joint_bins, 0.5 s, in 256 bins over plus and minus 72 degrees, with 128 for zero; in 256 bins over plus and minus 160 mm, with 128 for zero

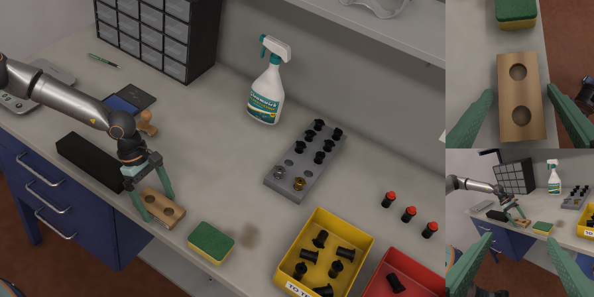R joints 38 33 -5 111 -72 87 -14, 406 -108 278, 4 96 -28, 94 -13 -31, 80. L joints 25 92 -45 112 -80 45 -32, 399 365 19, 34 -35 -87, -70 -71 1, 80. Torso joints 332. Camera 342 -280 917, 20 66 -72, 98 -18 11

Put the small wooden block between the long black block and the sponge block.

128 128 128 128 128 128 128 255 134 138 134 133 140 137 127 255 128
